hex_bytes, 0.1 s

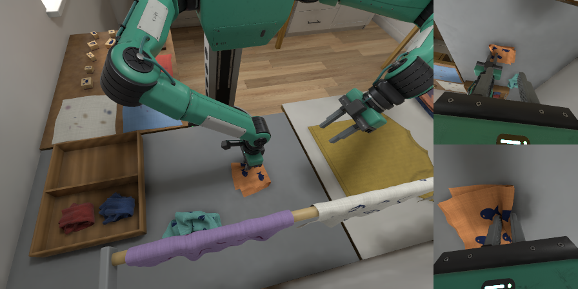R 137 705 344, 1 100 -5, -24 5 97, 17. L 346 478 344, -49 87 -12, 24 1 -97, 45. Base. Camera 719, 2 85 52, 100 -3 0

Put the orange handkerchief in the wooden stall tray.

7F57EC801800800800E43800800800800800800972800800800
